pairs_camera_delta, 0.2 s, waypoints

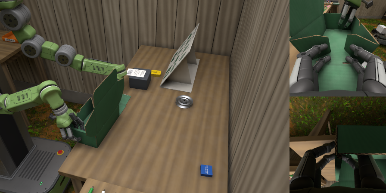R -306 185 1106, 32 81 49, 30 -58 75, 4, tips 18 -10 142, 18 10 142, -18 8 142, -18 -11 142. L -217 62 1264, -28 82 -49, -95 -18 24, 55, tips 19 38 145, 18 -34 146, -18 -26 147, -18 31 147. Base. Camera 1640, 0 -79 -61

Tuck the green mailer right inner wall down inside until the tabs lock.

R: position x=+0 y=+3 z=+3 rotation rx=+0.1 ry=-0.4 rz=+0.1 grip=-4 thumb thumb_x=+0 thumb_y=+10 thumb_z=-5 index index_x=+0 index_y=-16 index_z=-8 middle middle_x=+0 middle_y=-23 middle_z=-13 ring ring_x=+0 ring_y=+28 ring_z=-16 | L: position x=-7 y=+12 z=-16 rotation rx=-0.1 ry=-0.1 rz=+0.0 grip=+20 thumb thumb_x=+0 thumb_y=+10 thumb_z=+1 index index_x=+0 index_y=-11 index_z=+0 middle middle_x=+0 middle_y=-1 middle_z=+0 ring ring_x=+0 ring_y=+1 ring_z=+0 | base forward=+0 left=+0 turn_left=+0.0
